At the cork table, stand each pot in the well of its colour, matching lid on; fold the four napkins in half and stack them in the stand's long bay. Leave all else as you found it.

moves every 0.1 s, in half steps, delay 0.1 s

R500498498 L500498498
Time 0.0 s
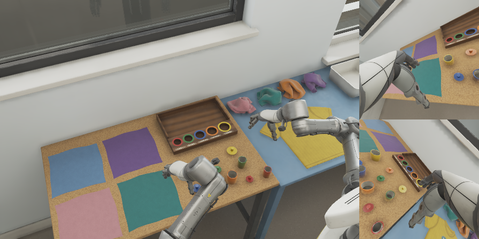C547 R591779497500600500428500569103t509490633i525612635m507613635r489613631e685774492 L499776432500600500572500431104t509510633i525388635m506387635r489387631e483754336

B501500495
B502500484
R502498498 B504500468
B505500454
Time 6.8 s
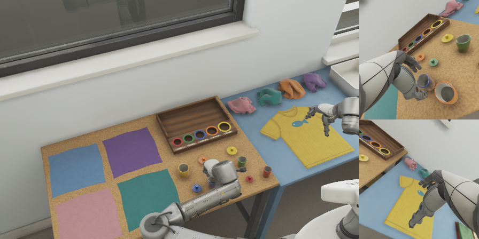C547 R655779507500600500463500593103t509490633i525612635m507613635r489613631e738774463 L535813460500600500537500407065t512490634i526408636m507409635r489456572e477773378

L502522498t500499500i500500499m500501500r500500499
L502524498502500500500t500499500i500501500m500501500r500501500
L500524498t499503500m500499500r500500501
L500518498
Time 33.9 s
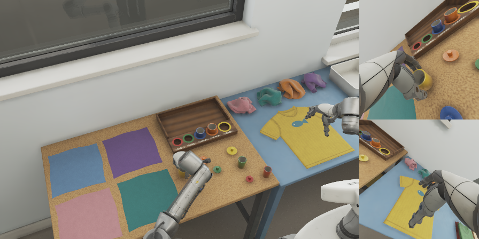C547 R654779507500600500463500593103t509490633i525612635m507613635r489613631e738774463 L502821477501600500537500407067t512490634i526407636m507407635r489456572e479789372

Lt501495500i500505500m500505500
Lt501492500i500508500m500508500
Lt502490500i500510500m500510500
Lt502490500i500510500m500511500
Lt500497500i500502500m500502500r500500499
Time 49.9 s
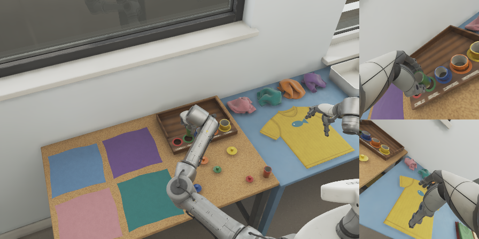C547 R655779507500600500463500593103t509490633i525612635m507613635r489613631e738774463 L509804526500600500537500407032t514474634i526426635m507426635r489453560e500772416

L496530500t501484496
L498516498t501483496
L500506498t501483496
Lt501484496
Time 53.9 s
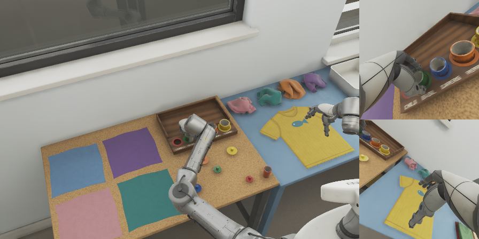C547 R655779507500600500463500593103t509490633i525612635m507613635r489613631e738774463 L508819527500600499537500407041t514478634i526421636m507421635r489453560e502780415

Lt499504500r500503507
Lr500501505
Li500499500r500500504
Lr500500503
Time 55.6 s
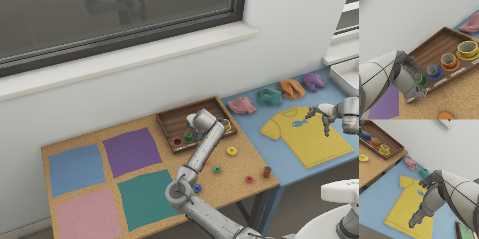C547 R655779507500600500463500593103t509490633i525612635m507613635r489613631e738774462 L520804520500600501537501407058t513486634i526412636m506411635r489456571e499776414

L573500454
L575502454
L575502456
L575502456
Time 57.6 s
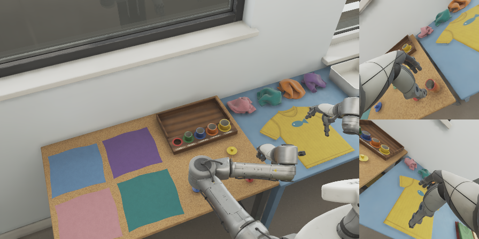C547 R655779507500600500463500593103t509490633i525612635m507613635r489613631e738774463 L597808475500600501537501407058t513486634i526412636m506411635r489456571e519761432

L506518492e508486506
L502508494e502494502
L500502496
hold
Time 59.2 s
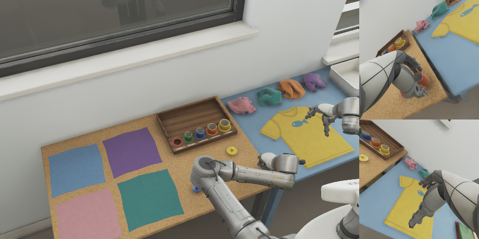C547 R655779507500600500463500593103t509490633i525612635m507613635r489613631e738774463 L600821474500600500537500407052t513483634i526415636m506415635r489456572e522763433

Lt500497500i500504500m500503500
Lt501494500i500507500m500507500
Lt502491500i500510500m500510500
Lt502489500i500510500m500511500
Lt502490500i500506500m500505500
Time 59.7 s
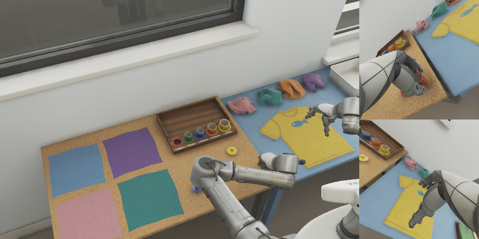C547 R655779507500600500463500593103t509490633i525612635m507613635r489613631e738774463 L600821474500600500537500407036t514476634i526424636m506424635r489456572e521763433

Lt500498500i500505500m500505500
Lt500497499i500503499m500503499r500500499
Lt500490497i499506498m500506498r500500497
Lt501483496i499508498m500507497
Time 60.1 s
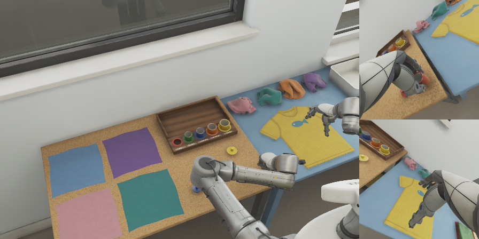C547 R655779507500600500463500593103t509490633i525612635m507613635r489613631e738774463 L599821474500600500537500407030t515474634i526428636m506427635r489456571e521763433

Lt501484496i499507498r500500497
Lt501483496i499509498m500508497r500500497
Lt501483496r500500497
Lt501483496r500500497
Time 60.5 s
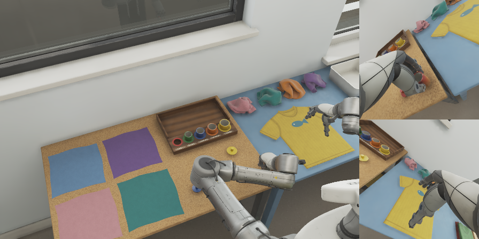C547 R655779507500600500463500593103t509490633i525612635m507613635r489613631e738774463 L599821474500600500537500407028t515473634i526428635m506428635r489456567e521763433

Lt501483496r500499497
Lt501483496r500499497
L496494498t501483496r500499497
L494486498t501483496r500499497
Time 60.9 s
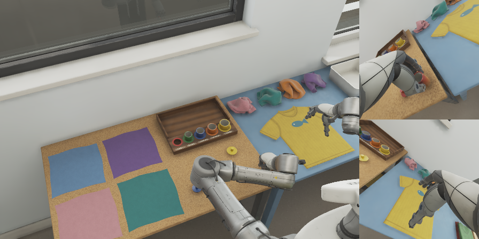C547 R655779507500600500463500593103t509490633i525612635m507613635r489613631e738774463 L599821474500600500537500407028t515472634i526428635m507428635r489455563e521763433

L490474500t501483496
L486462504t501483496r500499499e490470496
L482448506t501483496r500499499
L476434507t501483496
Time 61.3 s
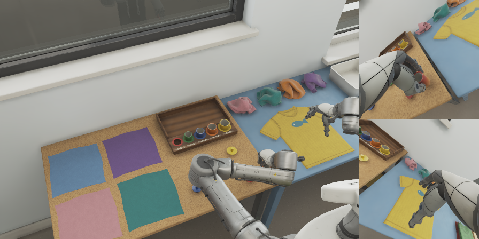C547 R655779507500600500463500593103t509490633i525612635m507613635r489613631e738774463 L597815475500600500537500407028t515472634i526428635m507428635r489454561e520759432

L468432511t501483496
L454444517t501483496
L441464523t501483496
L429484530t501483496e451490465
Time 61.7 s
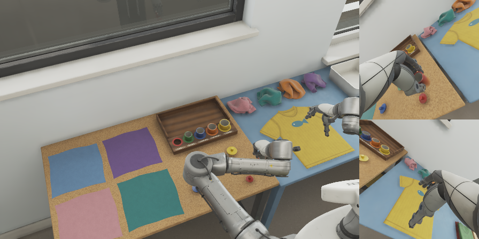C547 R655779507500600500463500593103t509490633i525612635m507613635r489613631e738774463 L589802478500600500537500407028t515472634i526428635m507428635r489454560e514751428

L421494534t501483496e453494463
L419498532t501483496e453498461
L417498532t501483495
L417498532t501483495
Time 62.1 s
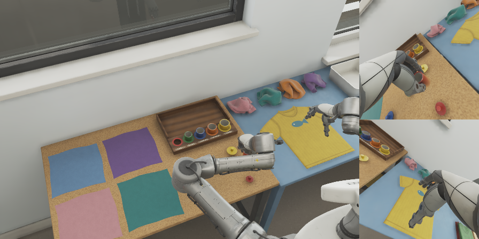C547 R655780507500600500463500593103t509490633i525612635m507613635r489613631e738774463 L572801486500600500537500407028t515472634i526428635m507428635r489454560e504749420

L419498532t501483496
L419498532t501483496
L419498534t501483496
L419500532t501483496
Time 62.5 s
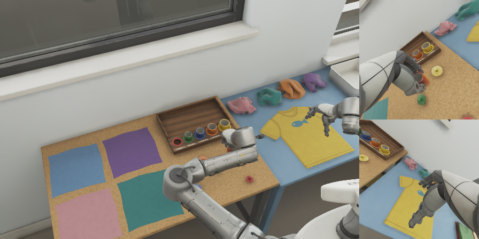C547 R655779507500600500463500593103t509490633i525612635m507613635r489613631e738774463 L555801494500600500537500407028t515472634i526428636m507428635r489454560e496750413

L419498532t501483496e479496474
L419498532t501483496
L421498532t501483496
L419498534t502483496
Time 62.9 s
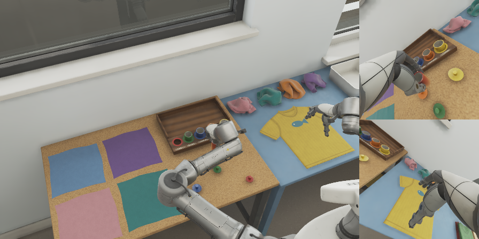C547 R655779507500600500463500593103t509490633i525612635m507613635r489613631e738774463 L537801502500600499537499407028t515472634i526428636m507428635r489454560e491750407

L419498532t502483496
L419498532t502483496
L419498532t502483496
L419498532t502483496e502500504
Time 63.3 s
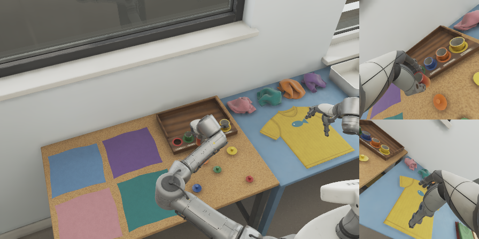C547 R655779507500600500463500593103t509490633i525612635m507613635r489613631e738774463 L520801510500600499537499407028t515472634i526428636m507428635r489454560e489751405

L421496532t502483496
L421496534t502483496
L427506530t502483496
L441514525t502483496
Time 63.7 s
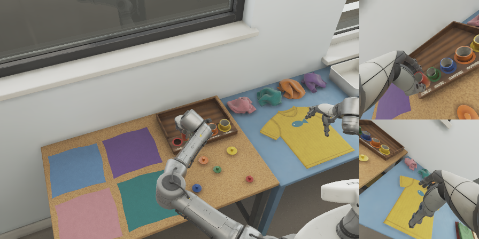C547 R655779507500600500463500593103t509490633i525612635m507613635r489613631e738774462 L502801517501600499537499407028t515472634i526428636m507428635r489454560e490751406

L458526517t502483496
L478538509t502483496
L492538502t502483496
L498528500t502483496
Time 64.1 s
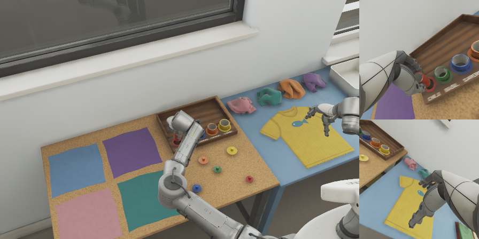C547 R655779507500600500463500593103t509490633i525612635m507613635r489613631e738774462 L494808521501600500537499407028t515472634i526428636m507428635r489454560e491755408

L500516498t502483496
L500506496t502483496
Lt502483496
Lt502483496
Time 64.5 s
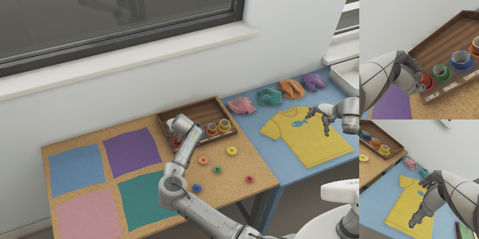C547 R655779507500600500463500593103t509490633i525612635m507613635r489613631e738774462 L494812521500600500537500407028t515472634i526428636m507428635r489454560e491757408

Lt502483496
L500500498500502500500t502483496
L502502498t502483496
L502506498t502483496
L500508498t502483496
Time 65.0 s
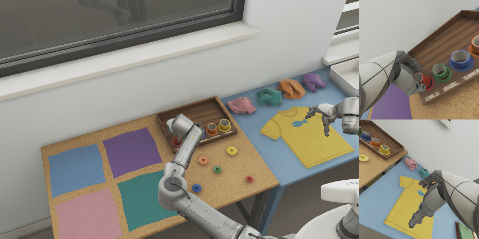C547 R655779507500600500463500593103t509490633i525612635m507613635r489613631e738774462 L494812521500600500537500407028t515472634i526428636m507428635r489454560e491758408

L500510498t502483496
L500510498t502483496
L500510496t502483496
L500510496t502483496e504504508
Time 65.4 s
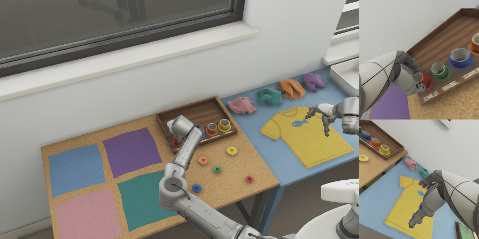C547 R655779507500600500463500593103t509490633i525612635m507613635r489613631e738774462 L494815521500600500537500407028t515472634i526428636m507428635r489454560e491759408

L500508498t502483496m500508498e506502508
L500508498t502483496e504504506
L500510496t502483495
L500510498t502483495m500508497
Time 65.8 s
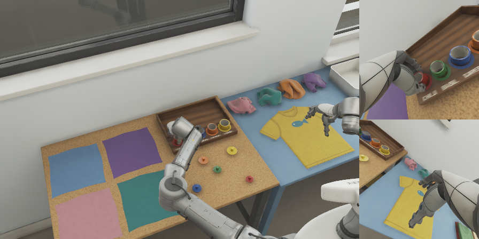C547 R655780507500600500463500593103t509490633i525612635m507613635r489613631e738774462 L494818521500600500537500407028t515472634i526428636m507428636r489454560e492759408

L500504500
L500508496
L500508496
hold
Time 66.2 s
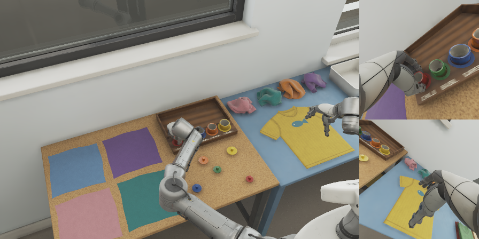C547 R655779507500600500463500593103t509490633i525612635m507613635r489613631e738774463 L494818521500600500537500407028t515472634i526428636m507428635r489454560e492760408

hold
L500500498500500500500
hold
hold
hold
L500498498
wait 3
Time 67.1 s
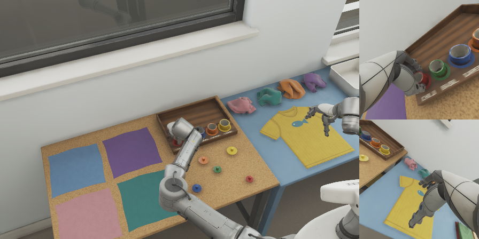C547 R655779507500600500463500593103t509490633i525612635m507613635r489613631e738774463 L494818521500600500537500407028t515472634i526428636m507428635r489454560e492760408

Lt502488497i499507498m500506498
Lt500497500i500502500m500502500
Lt500501500i500499500m500499500
hold
Li500499500m500499500
Lt500500499i500499500m500499500
Lt500503500i500496500m500496500
Lt499507500i500491500m500492500r500501504
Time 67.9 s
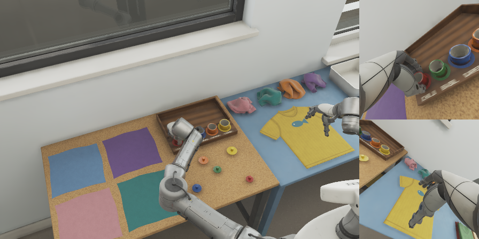C547 R655779507500600500463500593103t509490633i525612635m507613635r489613631e738774463 L494818521500600500537500407032t514475634i526427636m507426636r489454560e492760408

Lt499509501i499491500m500491500r500503507
Lt499505500r500503507
Lr500501506
Lr500500504
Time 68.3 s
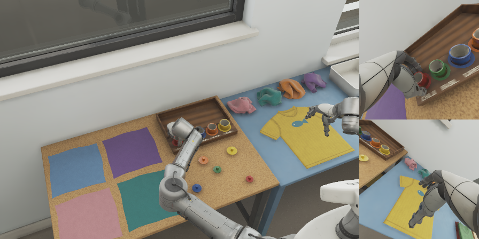C547 R655779507500600500463500593103t509490633i525612635m507613635r489613631e738774463 L494818521500600500537500407049t513483634i526417636m507417636r489456567e492760408

Lr500500503
hold
hold
L500494496
L500488496
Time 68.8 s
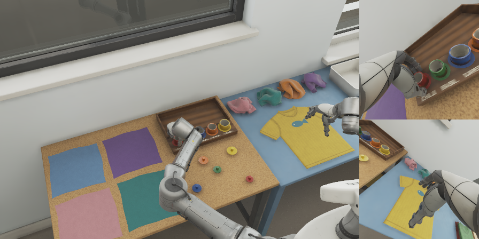C547 R655779507500600500463500593103t509490633i525612635m507613635r489613631e738774463 L494818521500600500537500407050t513482634i525417636m507416636r489457571e492760408

L500472496
L500458494
L504452484
L511454472
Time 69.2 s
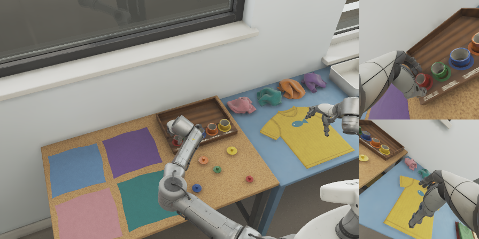C547 R655779507500600500463500593103t509490633i525612635m507613635r489613631e738774463 L494813521500600500537500407050t513482634i525417636m507416636r489457571e491758408

L519470450498498500500
L522486429
L526498419e465490443
L526502417e469490445
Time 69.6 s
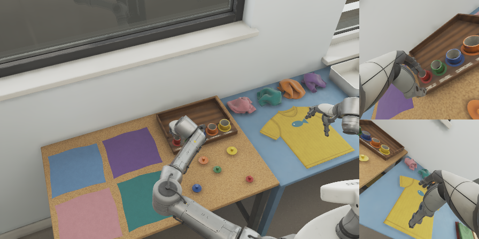C547 R655779507500600500463500593103t509490633i525612635m507613635r489613631e738774463 L498807511499600500538500407050t513482634i525417636m507416636r489457571e485754400

L528504419e473492447
L528510417e475500447
L528512419e477498447
L526512417
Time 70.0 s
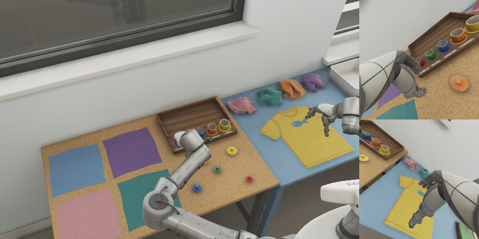C547 R655779507500600499463500593103t509490633i525612635m507613635r489613631e738774463 L504808494499600501538501407050t513482634i525417636m507416636r489457571e478752386

L526514419
L528512419
L528514417
L526514419
